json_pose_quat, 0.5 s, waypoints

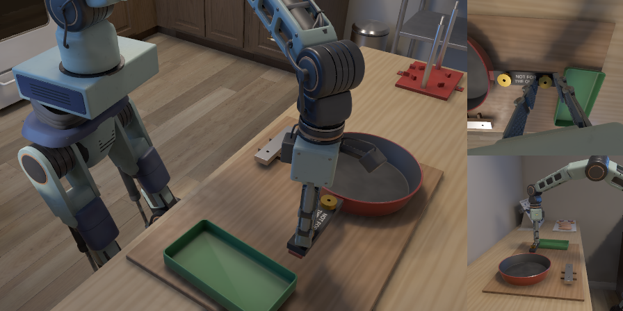R 636 -203 99, 0 0 -100, 17 -99 0, 40. Camera 763 -743 642, -35 72 -60, 90 45 1
{"arm": {"position": [0.636, -0.203, 0.099], "rotation": [0.002, 0.996, 0.084, 0.001], "gripper": 0.040}}

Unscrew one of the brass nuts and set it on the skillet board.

{"arm": {"position": [0.635, -0.202, 0.099], "rotation": [0.001, 0.981, -0.192, 0.001], "gripper": 0.021}}
